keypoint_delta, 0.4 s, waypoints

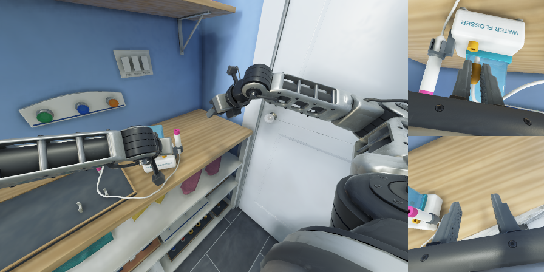R 43 205 471, -38 65 65, 86 0 50, 44. L -159 305 371, -13 68 72, -98 0 -18, 14. Camera 418, 0 55 84, 100 0 0

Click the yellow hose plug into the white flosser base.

R499499501502502498502502498 L501505512514500502487501497
